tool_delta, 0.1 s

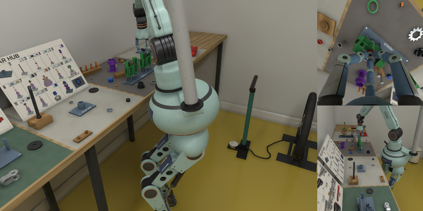R -104 494 1519, 4 100 8, -41 9 -91, 12, tips 0 -14 146, 12 7 146, -12 7 145. Base. Camera 1428, -2 50 87, 100 4 0

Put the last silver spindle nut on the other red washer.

R500497474495500500501t500500500i501501500m499501500 B500500500
